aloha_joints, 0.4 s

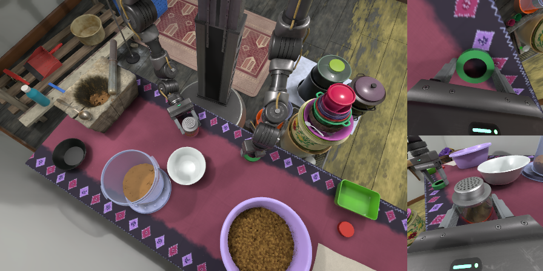R joints 8 1 -75 33 27 36 -150, 366 44 740, 61 76 -21, 78 -62 0, 69. L joints -3 3 11 77 -15 -75 35, 369 332 722, 0 0 -100, -53 85 0, 79. Torso joints 932. Base. Camera 684 230 1614, -33 -13 -94, -36 93 0
[-0.047, 0.060, 0.196, 1.351, -0.260, -1.306, 0.612, 0.71, 0.145, 0.014, -1.318, 0.572, 0.467, 0.632, -2.611, 0.63, 0.932, 0.000, 0.000, 0.000]

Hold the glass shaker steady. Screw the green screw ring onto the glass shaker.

[-0.075, 0.004, 0.281, 1.568, -0.315, -1.492, 0.587, 0.63, 0.145, 0.012, -1.317, 0.569, 0.467, 0.633, -2.612, 0.54, 0.932, 0.000, 0.000, 0.000]
